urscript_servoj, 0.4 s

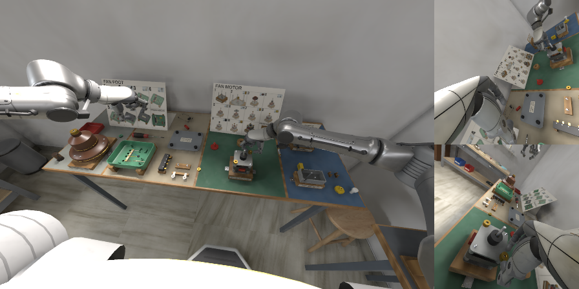R joints 58 53 -70 112 78 -46 -10, 591 -95 125, 1 0 -100, 22 97 0, 13, tips 16 30 122, 18 71 124, 7 47 80, -11 43 71. L joints 120 106 -134 134 69 -23 12, 547 383 329, 27 8 -96, -71 69 -14, 21, tips 16 -25 122, 17 -77 124, 7 -47 80, -11 -44 71. Torso joints 785. Base. Head 7 49. Camera 133 11 681, 65 8 -75, 13 -99 0
servoj([1.0185, 0.9281, -1.2216, 1.9485, 1.3649, -0.8048, -0.1824]) # right
rq_move(224) # right
set_thumb([0.016, 0.030, 0.122]) # right
set_index([0.018, 0.071, 0.124]) # right
set_middle([0.007, 0.047, 0.080]) # right
set_ring([-0.011, 0.043, 0.071]) # right
servoj([2.0912, 1.8517, -2.3302, 2.3357, 1.2072, -0.4099, 0.2176]) # left
rq_move(204) # left
set_thumb([0.016, -0.025, 0.122]) # left
set_index([0.017, -0.077, 0.124]) # left
set_middle([0.007, -0.047, 0.080]) # left
set_ring([-0.011, -0.044, 0.071]) # left
set_torso([0.785])
set_base([0.000, 0.000, 0.0000])
set_head([0.1290, 0.8498])

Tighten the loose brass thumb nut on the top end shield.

servoj([1.0530, 0.9035, -1.2141, 1.8732, 1.5749, -0.8589, -0.4809]) # right
set_thumb([0.017, 0.031, 0.122]) # right
set_ring([-0.011, 0.044, 0.070]) # right
servoj([2.0918, 1.8529, -2.3300, 2.3369, 1.2076, -0.4107, 0.2172]) # left
set_thumb([0.015, -0.025, 0.122]) # left
set_index([0.017, -0.076, 0.124]) # left
set_base([0.000, 0.000, 0.0001])
